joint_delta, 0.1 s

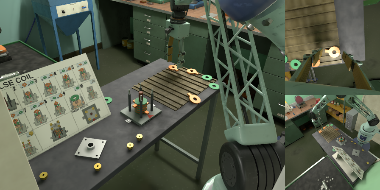R joints 52 45 79 0 57 -114, 590 -713 59, 0 0 -100, 88 -48 0, 92. Torso joints 16. Base. Camera 57 509 693, 44 -71 -55, -85 -53 0

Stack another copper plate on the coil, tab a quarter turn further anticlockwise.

R500501502499495500501 B500500500
